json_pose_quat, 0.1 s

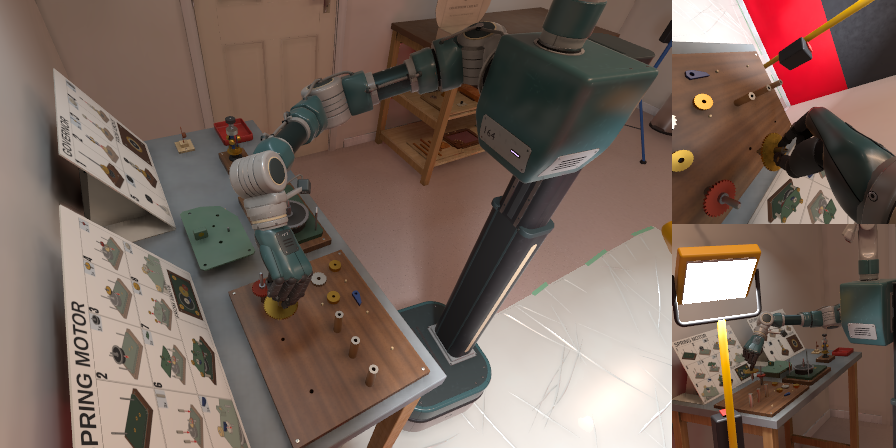R 574 94 110, 30 14 -94, -45 89 -1, 0, tips 15 36 124, 16 57 125, 7 44 65, -10 41 57, -22 41 52. Base. Camera 658 471 671, -30 -65 -70, -93 36 7
{"arm": {"position": [0.574, 0.094, 0.110], "rotation": [0.167, -0.227, 0.959, 0.036], "gripper": 0.000, "thumb": [0.015, 0.036, 0.124], "index": [0.016, 0.057, 0.125], "middle": [0.007, 0.044, 0.065], "ring": [-0.010, 0.041, 0.057], "little": [-0.022, 0.041, 0.052]}, "base": [0.000, 0.000, 0.000]}

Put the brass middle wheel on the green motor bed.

{"arm": {"position": [0.567, 0.063, 0.153], "rotation": [0.164, -0.202, 0.965, 0.031], "thumb": [0.016, 0.051, 0.118], "index": [0.018, 0.042, 0.119], "middle": [0.006, 0.045, 0.063], "little": [-0.021, 0.041, 0.051]}}
